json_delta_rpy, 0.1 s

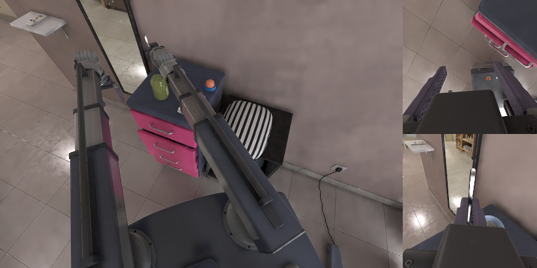R 856 -27 278, 93 17 -32, 18 -98 0, 6. L 733 210 115, 0 0 -100, 0 -100 0, 80. Camera 26 -20 800, 50 -16 -85, -30 -95 0

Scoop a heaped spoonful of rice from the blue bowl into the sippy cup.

{"right": {"position": {"x": 20.0, "y": -5.6, "z": -11.0}, "rotation": {"roll": -0.6, "pitch": 2.8, "yaw": 0.8}, "grip": 0.00}}
